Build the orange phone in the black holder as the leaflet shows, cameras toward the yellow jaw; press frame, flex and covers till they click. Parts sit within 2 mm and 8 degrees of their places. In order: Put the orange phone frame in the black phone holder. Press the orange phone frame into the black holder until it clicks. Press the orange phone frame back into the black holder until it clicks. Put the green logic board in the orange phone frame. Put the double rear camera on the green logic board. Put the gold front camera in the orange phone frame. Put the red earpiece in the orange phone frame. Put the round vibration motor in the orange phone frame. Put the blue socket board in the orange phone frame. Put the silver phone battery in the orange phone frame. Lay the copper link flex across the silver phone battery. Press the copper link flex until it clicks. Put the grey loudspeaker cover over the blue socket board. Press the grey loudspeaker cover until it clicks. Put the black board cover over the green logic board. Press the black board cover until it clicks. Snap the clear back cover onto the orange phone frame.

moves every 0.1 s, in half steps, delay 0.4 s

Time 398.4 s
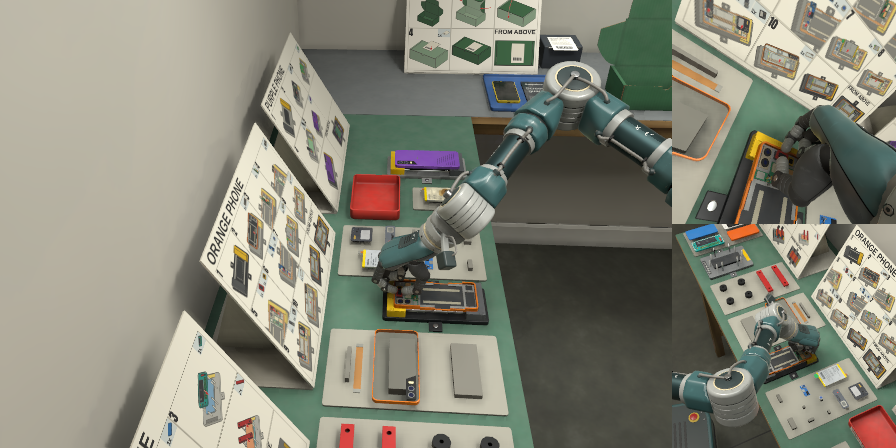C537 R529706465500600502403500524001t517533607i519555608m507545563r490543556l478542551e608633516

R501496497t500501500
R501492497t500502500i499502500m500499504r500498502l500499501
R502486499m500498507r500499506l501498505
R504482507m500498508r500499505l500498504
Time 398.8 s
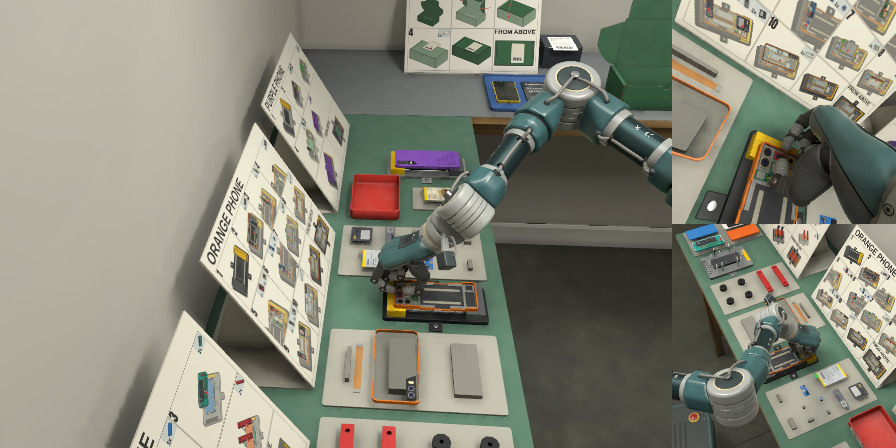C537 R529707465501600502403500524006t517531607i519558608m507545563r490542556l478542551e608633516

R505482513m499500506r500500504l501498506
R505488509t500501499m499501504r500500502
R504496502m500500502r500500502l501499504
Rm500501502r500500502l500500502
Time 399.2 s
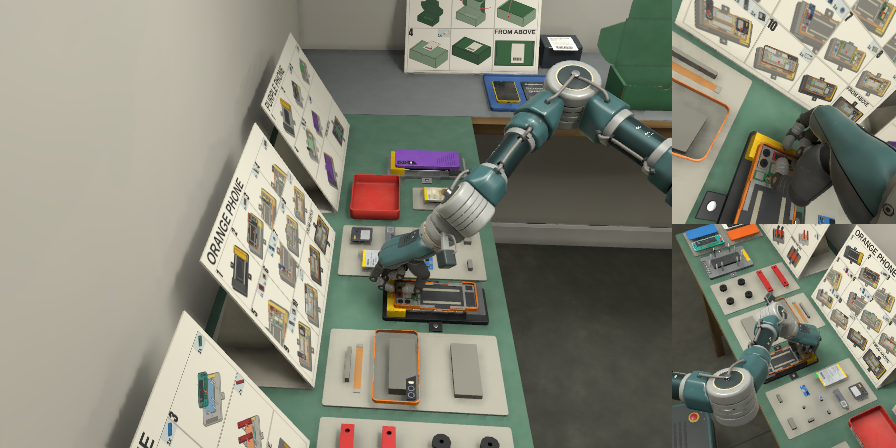C537 R529705465500600502403500524005t517532607i518561608m507543567r490540558l478541552e609632516

Rr500500502
Rr500500502
R505500509t500497500i500502499r500500502
R510502529500496500500e524500516
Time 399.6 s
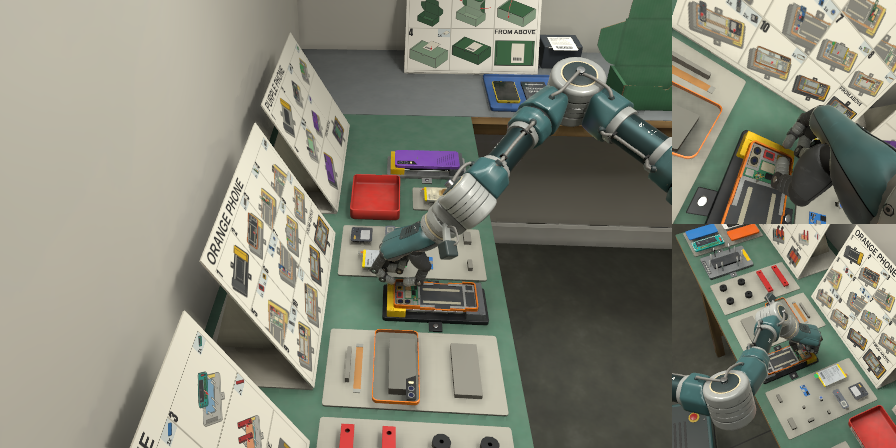C537 R529703467500600502403500524004t517533606i518562608m506543573r490540563l479539559e611631517

R518502559502494499500e547502533
R527502586503490501500i500501500e568508544
R531502605503488501500e583516551
R535502614503486501500e591520548
R535500614503488501500e589520540
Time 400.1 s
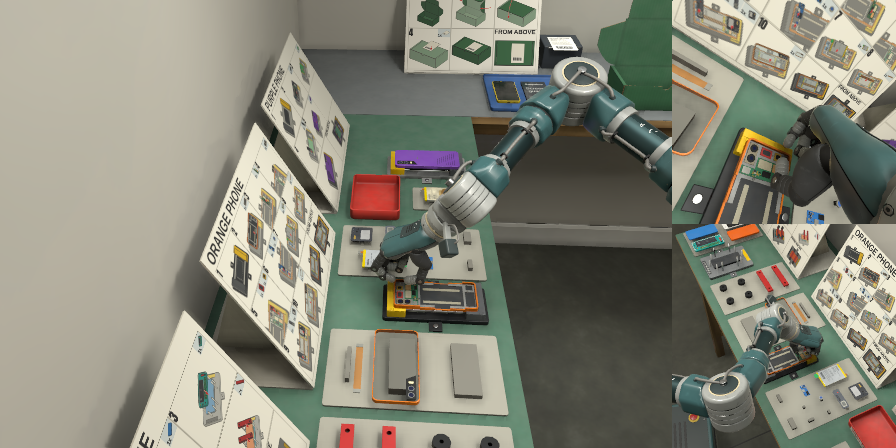C537 R530703470501600502403500523007t517531606i518563608m506544574r490540566l479539559e613631519

R532500606503488501500e578518530
R527502586503490501500
R520510562503494501500
R512512537502496499500
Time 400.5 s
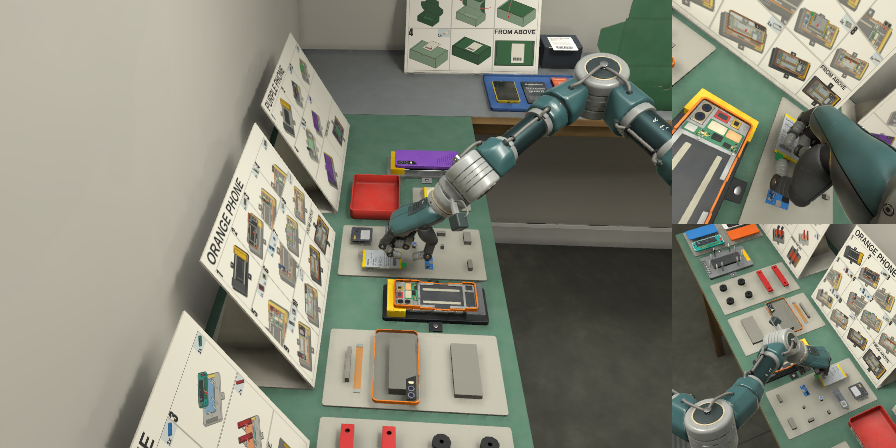C537 R535704490500600503401499515008t517530606i518564607m506544574r490540566l479539559e628634528

R506508515502498499500
hold
hold
hold
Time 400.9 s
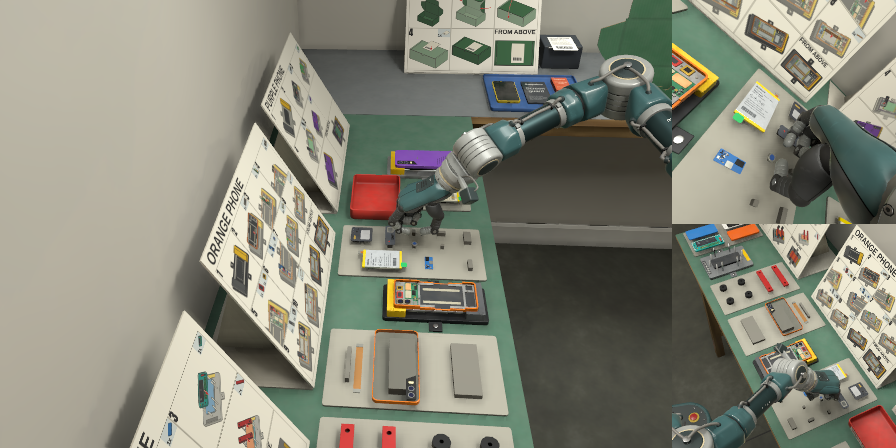C537 R540705508499600505400498509008t517530606i518564607m506544574r490540566l479539559e641637533

hold
hold
hold
hold
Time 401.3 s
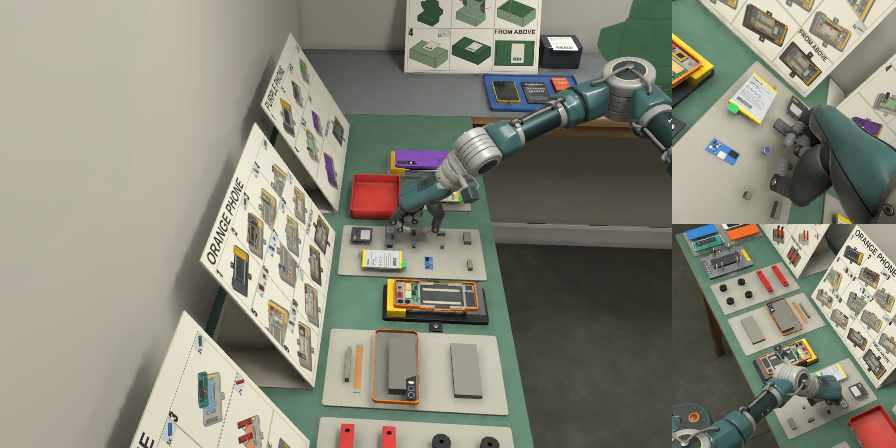C537 R541706510499600506400498508008t517530606i518564607m506544574r490540566l479539559e642638534

hold
R497510483
R493524472
R493528476
R497520490
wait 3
Rt500503500i500498500
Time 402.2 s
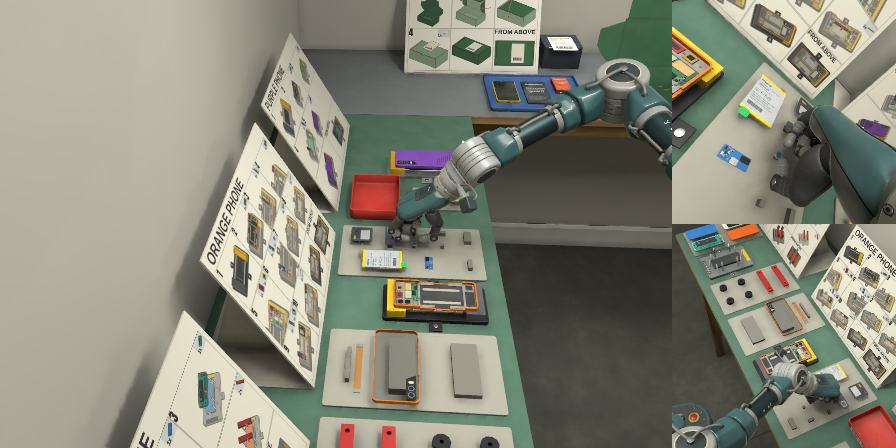C537 R540710507499600506400499508008t517530606i518564607m506544574r490540566l479539559e639639533

Rt500505500i500495500
hold
Ri500495500
Ri500495500
Rt500501500i500495500
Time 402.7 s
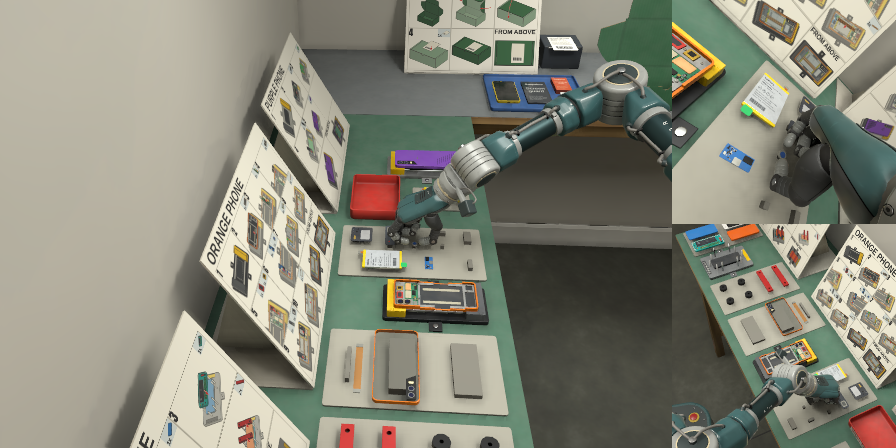C537 R540711507499600506400499508008t517531606i518564607m506544574r490540566l479539559e639639533

Ri500499500
Rt501501498i501498498
Rt501504497i501496497m500500497r500500497l500500498
Rt501506496i501493496l501500497
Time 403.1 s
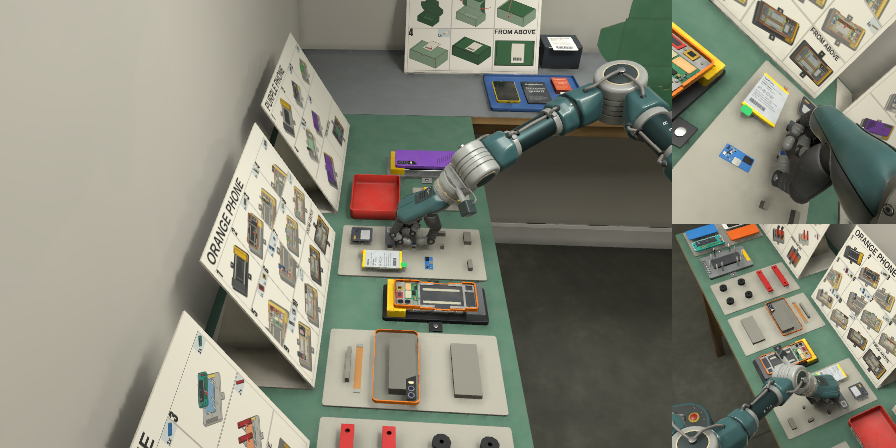C537 R540711507499600506400499508001t517535606i518558608m506544574r490540566l479539559e639639533

Rm500500497
R501490497t501508497i502492497m500500497r500500497l501501497
R503480494m500500497
R511466480i501492496m500500497r500500497l500500498
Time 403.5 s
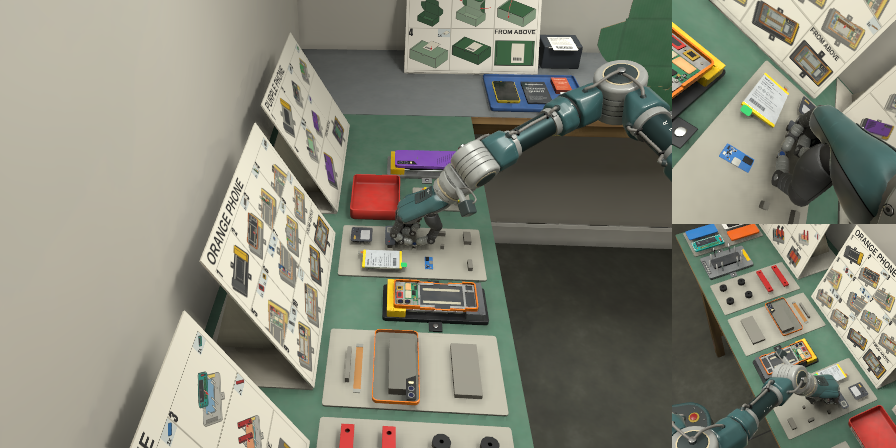C537 R540711507499600506400499508001t518535606i519557607m506544574r490540565l479539559e639639533

R524458458m500500497r500500497l500500498e511482498
R538468431e511482498
R549486411m500500497r499501497l500501498e503488498
R556498398e492494495
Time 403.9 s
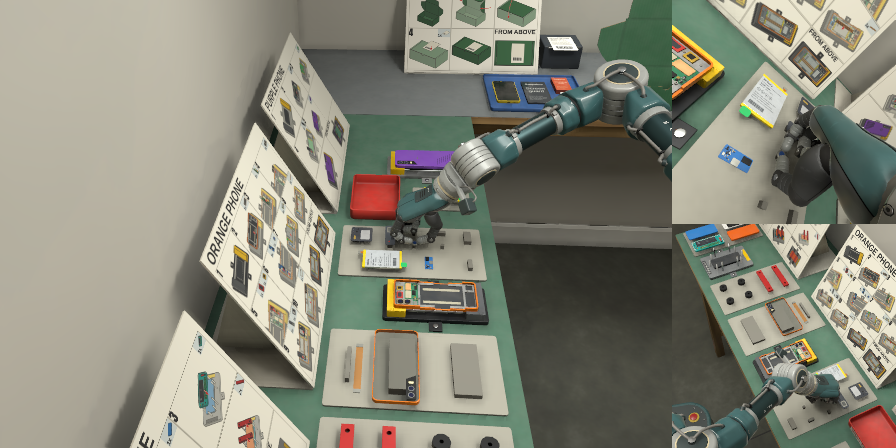C537 R540709507499600506400499508000t518535606i520556608m506544569r491540561l479540555e639639533

R557500392t501508495m500500497l500501498e485492495
R555500396
R550500408m500501498r500501499l500501499
R538506431
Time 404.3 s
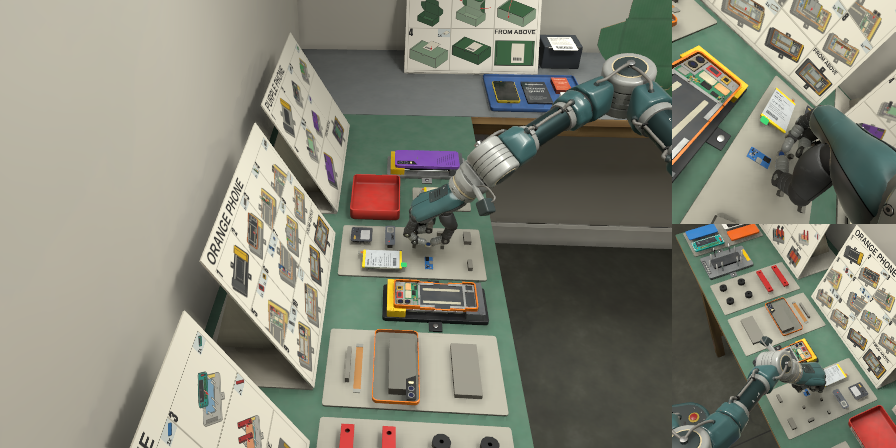C537 R547703495499600506400498508000t518535607i518556608m506544566r490540558l479540553e641636533

R527510451
R514508473r500502499
hold
hold
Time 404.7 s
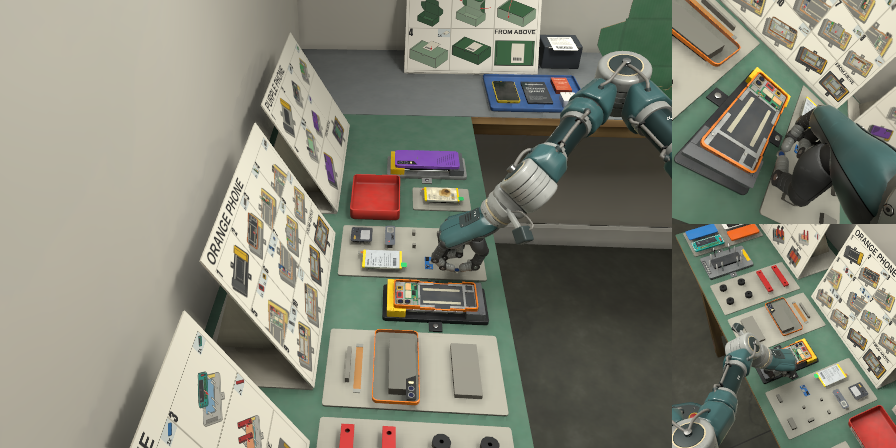C537 R558704475499600506400498508001t518535607i518556608m506544563r490541557l478541551e637634531

hold
R500504500499500498500
R501508502
R501508502497500499500
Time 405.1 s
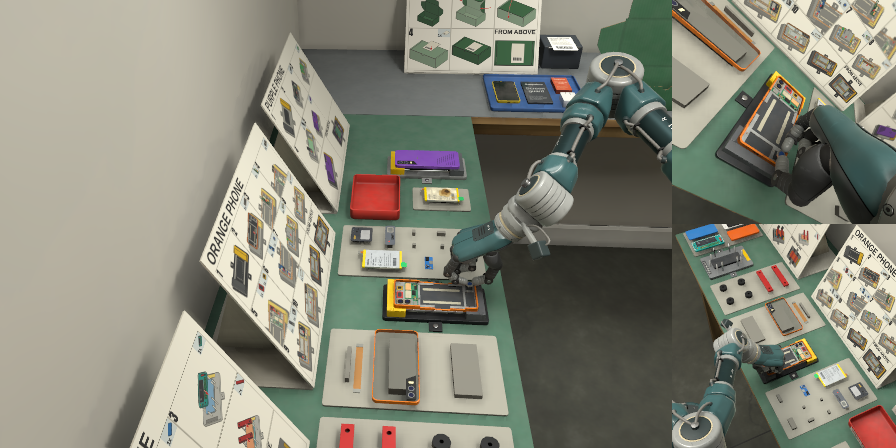C537 R562705469499600506400499508001t518535606i518556608m506545563r490543556l478542551e633634530

hold
hold
hold
R500498496500498500500
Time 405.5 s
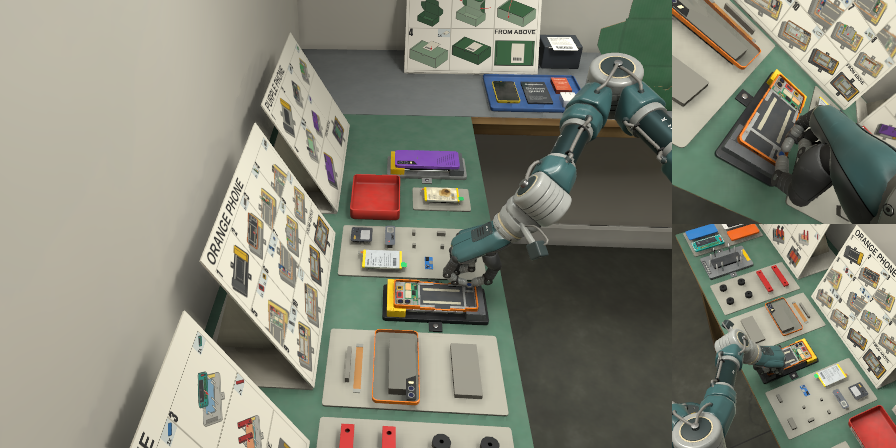C537 R562706470500600505400500508001t518535606i518556608m506545563r490543556l478542551e633635530

hold
R501498497500498500500
hold
hold
R501500497
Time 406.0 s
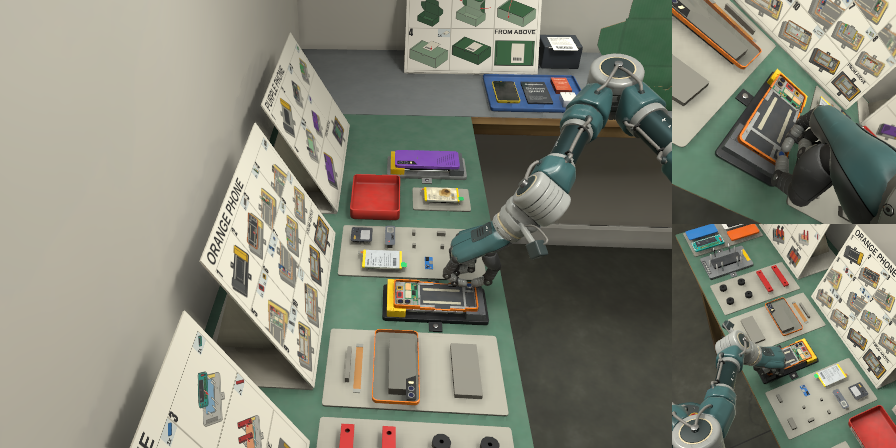C537 R562706469500600504400500507001t518535606i518556608m506545563r490543556l478542551e634635531

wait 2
Rt500506497i501494497
Rt500502499i500498499
Rt500499500i500501500
Rt500498500
Rt500497500i500503500
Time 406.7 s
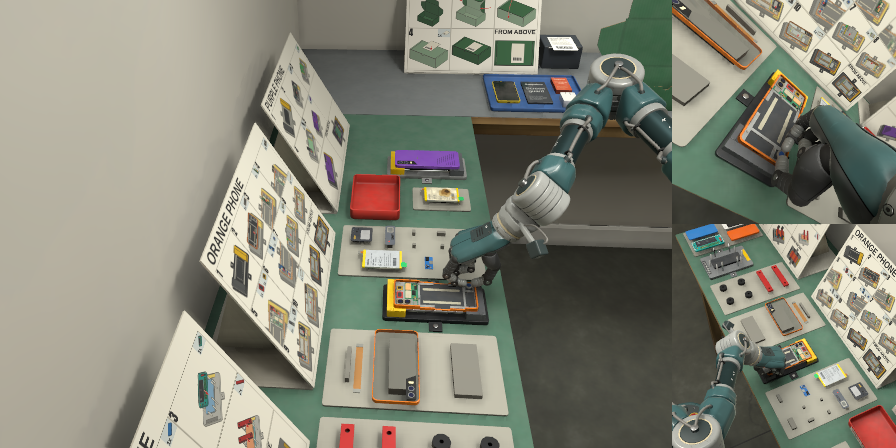C537 R562706470500600504400500506001t518535606i518556608m506545563r490543556l478542551e634635531

Ri499505500m500499503r500499502l500499501
Rt500499500m500499507r500496504l500499503
Rt500501500i500502500m500498507r500499505
Rm500499507r500499503l501499506
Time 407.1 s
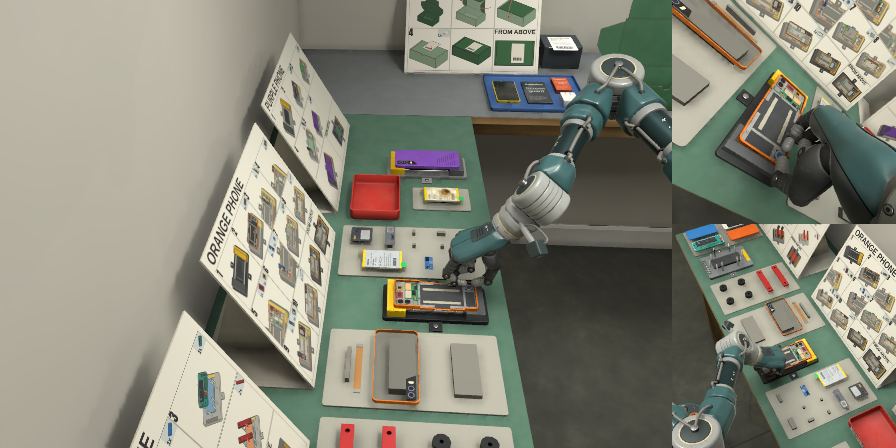C537 R562706469500600504400500506002t518534606i518557608m506545563r490543556l478542551e634635531

R501492497m500500505r500501505
R502484499l500500503
R501480506l500500502e514488501
R503482512m500500501r500500502
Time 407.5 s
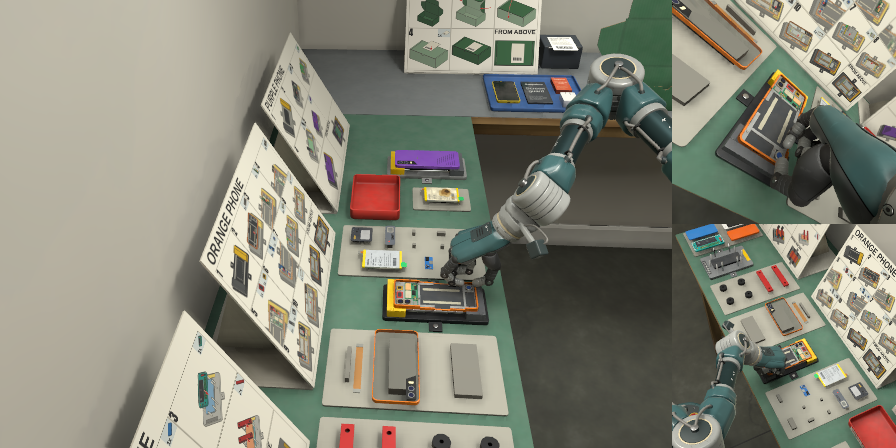C537 R562706469500600504400500506005t518532606i518561608m506543569r490541560l478541554e634635531

R502488511m500500501
Rr500499501
Rr500499501l501499501
R501498497
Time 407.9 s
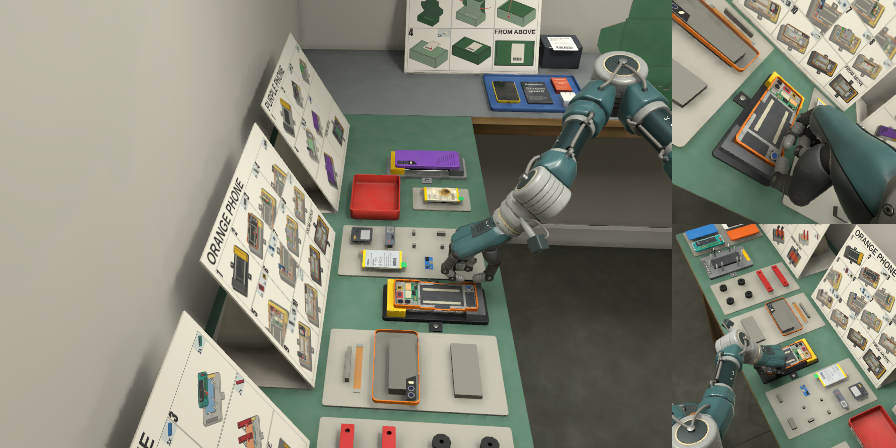C537 R562704471500600504400500506004t518533606i518561608m506543573r490541564l478540558e635634531

hold
R501500502500506500500t500494501i499505499
R497500506500518500500t499489500i498511499
R492502514500534500500t498486501i498515499
R489504520500550500500t498489501
R487506526500560500500t498494500e460492484
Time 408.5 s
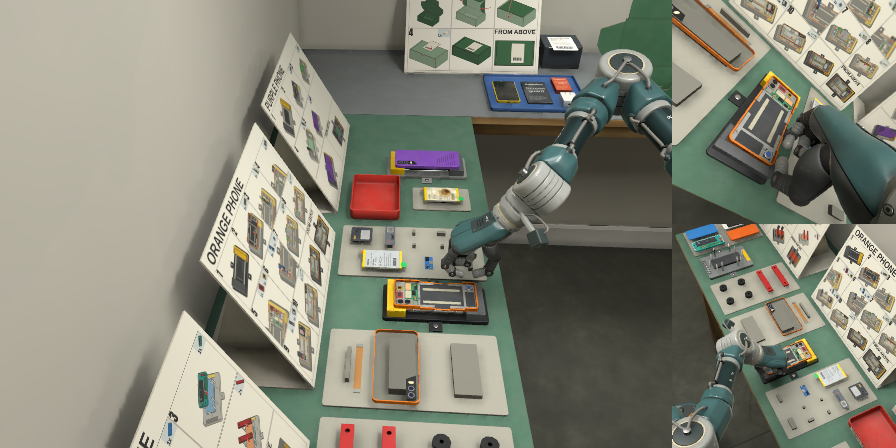C537 R562703472500600504400500506004t518533606i518561608m506543574r490540566l479539560e637633531

R485502530500566500500i500501500e456488480
R485500530500570500500t500499499e452490477
R485500530502570499500e449494477
R485500530502570499500e451496476
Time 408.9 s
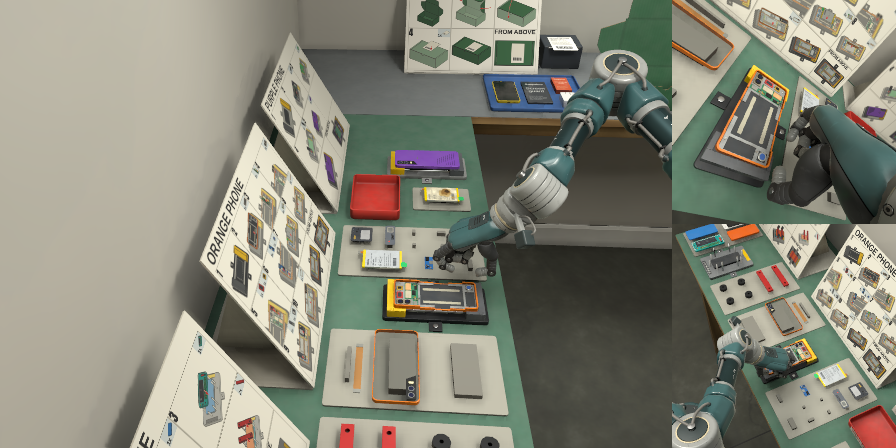C537 R560703475501600503404500527024t516520607i516575607m506543574r490540566l479539560e634633530

R485500530502570499500e453498475
R485500530501570497500e454500474
R485498530502568496500
R487498529503566498500
